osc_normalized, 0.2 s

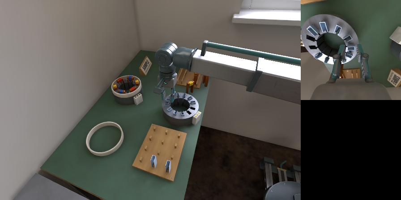R 840 -86 82, 0 0 -100, 100 -8 0, 32. Base. Camera 664 434 620, 33 -63 -70, -92 -38 -9

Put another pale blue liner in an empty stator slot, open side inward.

[-0.031, 0.234, 0.106, 0.000, -0.001, 0.279, 0.34, 0.000, 0.000, 0.000]
